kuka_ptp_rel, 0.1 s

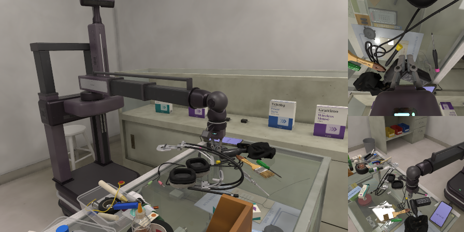R joints 7 273 257 0 -90 -107, 1050 -131 32, 0 0 -100, -99 -16 0, 4. Torso joints 478. Camera 1438 -846 396, -61 75 -26, 78 63 -3

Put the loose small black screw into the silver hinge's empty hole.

GRIP(0.4)
